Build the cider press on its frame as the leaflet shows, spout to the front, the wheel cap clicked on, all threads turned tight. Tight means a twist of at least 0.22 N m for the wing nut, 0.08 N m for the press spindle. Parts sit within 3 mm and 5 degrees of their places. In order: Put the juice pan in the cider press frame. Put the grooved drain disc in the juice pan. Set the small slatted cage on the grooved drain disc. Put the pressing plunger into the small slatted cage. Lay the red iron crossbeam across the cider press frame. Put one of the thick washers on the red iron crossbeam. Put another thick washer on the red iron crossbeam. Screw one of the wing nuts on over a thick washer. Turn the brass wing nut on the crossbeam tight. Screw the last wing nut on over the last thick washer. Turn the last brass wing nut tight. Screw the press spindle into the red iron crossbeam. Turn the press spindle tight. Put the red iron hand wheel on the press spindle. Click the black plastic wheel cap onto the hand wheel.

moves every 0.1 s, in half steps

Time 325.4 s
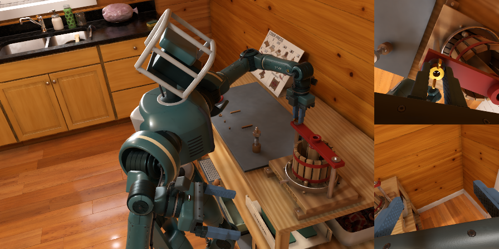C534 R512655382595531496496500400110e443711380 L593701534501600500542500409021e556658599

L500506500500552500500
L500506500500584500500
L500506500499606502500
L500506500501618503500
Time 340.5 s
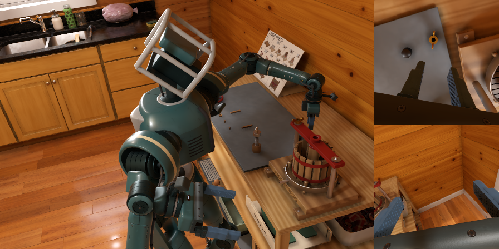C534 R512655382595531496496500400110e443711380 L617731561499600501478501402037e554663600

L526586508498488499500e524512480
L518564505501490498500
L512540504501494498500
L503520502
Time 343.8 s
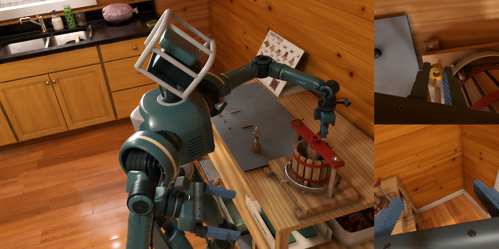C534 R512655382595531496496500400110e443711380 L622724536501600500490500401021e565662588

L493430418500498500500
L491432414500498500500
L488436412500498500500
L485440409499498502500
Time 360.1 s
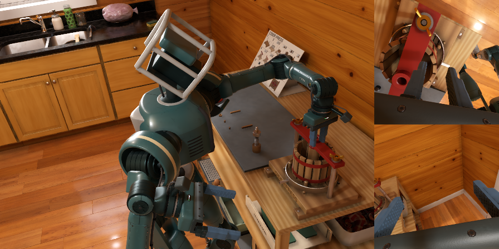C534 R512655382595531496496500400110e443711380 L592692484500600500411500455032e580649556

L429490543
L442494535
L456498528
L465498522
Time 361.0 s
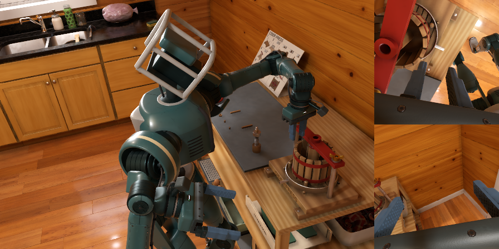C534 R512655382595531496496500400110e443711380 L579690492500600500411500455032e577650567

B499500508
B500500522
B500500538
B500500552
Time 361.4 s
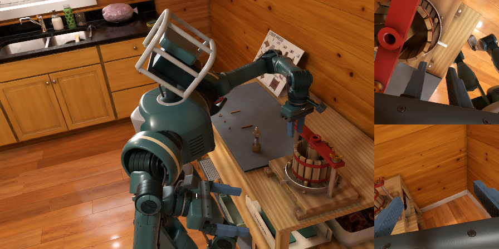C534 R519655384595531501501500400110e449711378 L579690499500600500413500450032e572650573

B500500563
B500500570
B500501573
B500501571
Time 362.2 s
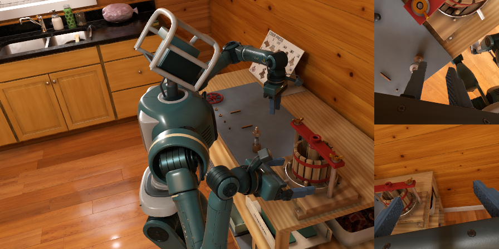C534 R555655411588531536538500407110e493711380 L569690540500600500438500422032e536650606

B500500515
hold
hold
hold
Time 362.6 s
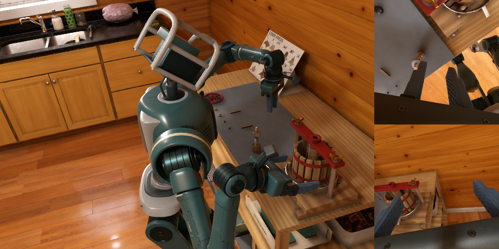C534 R557655413587531538540500408110e496711381 L568690542500600500440500420032e533650608

hold
L495514511500482500522
L490530522500462500500
L486542531500442500500
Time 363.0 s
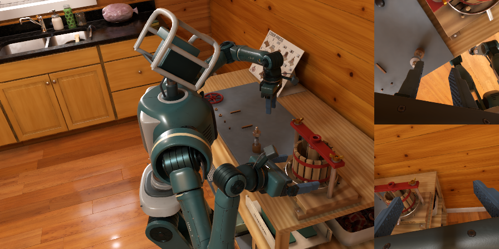C534 R557655413587531538540500408110e496711381 L567693544500600500450500413045e531651610

L486544534500430500500
L485548536500418500500
L486548534500412500500
L485548536500408500500
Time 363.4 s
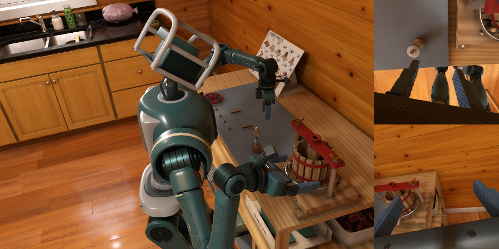C534 R557655413587531538540500408110e496711381 L564703552500600500505500400054e524655616

L483546535500406500500
L483546535500408500500e464510521
L485546536500410500500e465510519
L486546534500416500500e462512520
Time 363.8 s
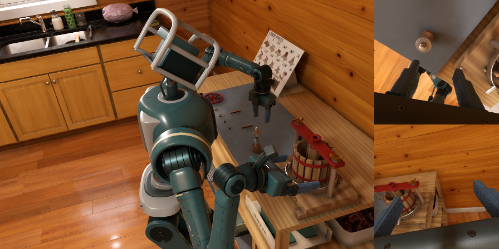C534 R557655413587531538540500408110e496711381 L561712558500600500560500420054e516658621

L485544533500426500500
L487538530500444500500
L490530525500458500500
L494518513500476500500
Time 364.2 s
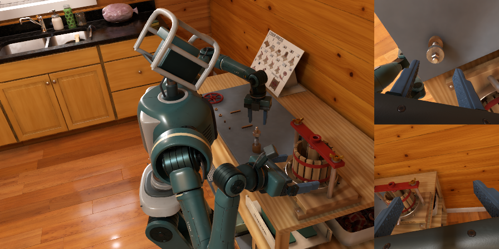C534 R557655413587531538540500408110e496711381 L558721565500600499592500461054e510661624

L498506503
hold
hold
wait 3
L503500499
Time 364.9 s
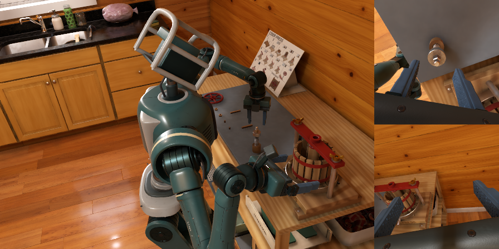C534 R557655413587531538540500408110e496711381 L558722566500600499593500464054e509661624

hold
hold
hold
L498516499
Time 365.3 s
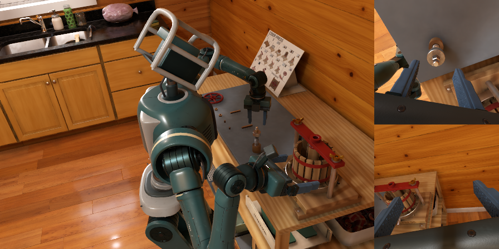C534 R557655413587531538540500408110e496711381 L558722566500600499593500464054e509661624

L498532499
L498548499502498501500
L499552502
L500546500500500500500
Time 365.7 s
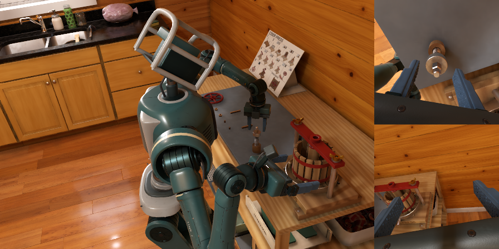C534 R557655413587531538540500408110e496711381 L557732566499600500594501465054e511664623

L499538502
L500532500
L500528500
L500518500
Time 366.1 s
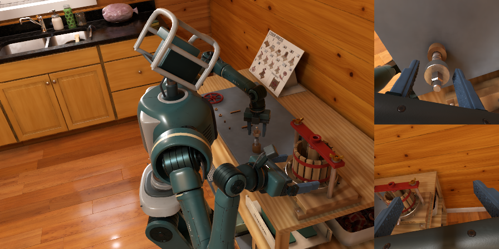C534 R557655413587531538540500408110e496711381 L557739566499600500594501465054e511666623

L500506500
hold
L500498500500500500460
L500500500500500500460
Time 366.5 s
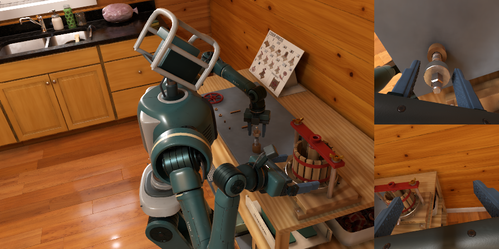C534 R557655413587531538540500408110e496711381 L557739566500600500594500465047e511666623

L500500500500500500460
L500500500500500500460
L500500500500500500465
hold
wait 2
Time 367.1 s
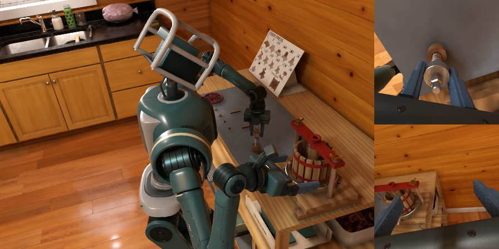C534 R557655413587531538540500408110e496711381 L557739566500600500594500465035e511666623

L500478500
L500456500
L503436495e498478503
L506426487e509474497
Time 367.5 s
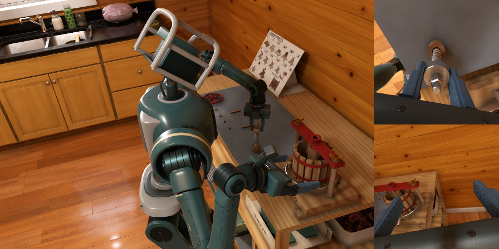C534 R557655413587531538540500408110e496711381 L558730565500600500594500465035e511664623

L517418468
L525414449
L531414434
L533416428
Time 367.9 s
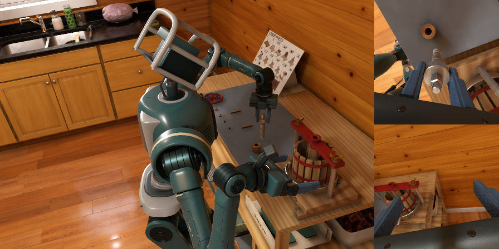C534 R557655413587531538540500408110e496711381 L563712554499600500594501465035e520659619

L535420425
L538422424
L540422423500502500500e565454433
L542424425
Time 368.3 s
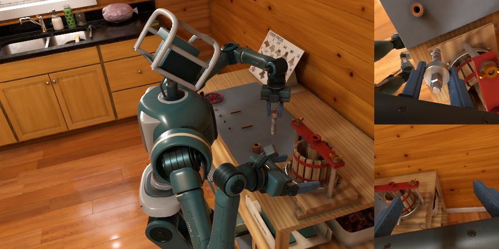C534 R557655413587531538540500408110e496711380 L571696538499600501593501464035e535651606

L545426427
L551426426
L557434428
L561440425e537454411
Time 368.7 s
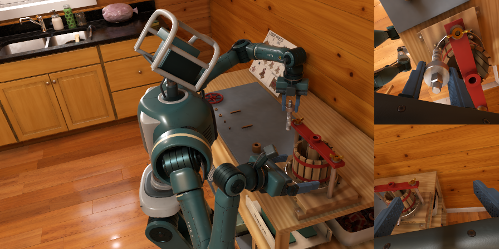C534 R557655413587531538540500408110e496711380 L583681522499600501593501464035e546642589

L560454430e528454413
L559466436e523464414
L556482444
L554492450
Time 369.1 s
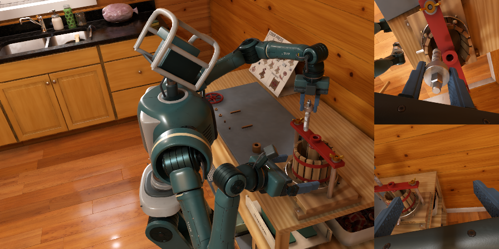C534 R557655413587531538540500408110e496711381 L595675509499600501593501464035e552635571

L544500460
L533504469
L517502485
L507500497
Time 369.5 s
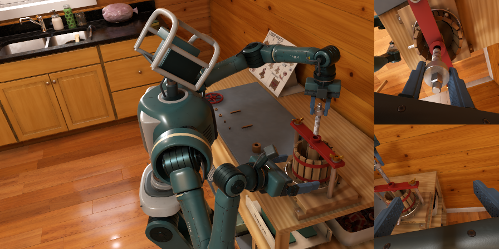C534 R557655413587531538540500408110e496711381 L601675503500600501593501464035e554636560

hold
hold
L500510500
L500520500
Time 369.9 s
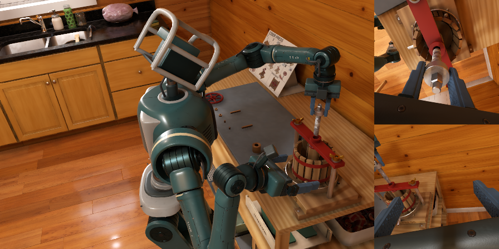C534 R557655413587531538540500408110e496711381 L601677503500600501593501464035e554636560

L502524501
L502516501500504500500
L500508500500530500500
L500504500500562500500
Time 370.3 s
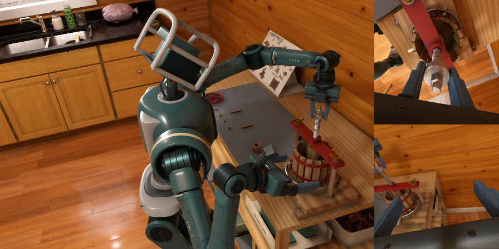C534 R557655413587531538540500408110e496711381 L601680504500600501587501451035e554638561

L500504500500592500500
L500504500500610500500
L500504500500620500500
L500504500500622500500
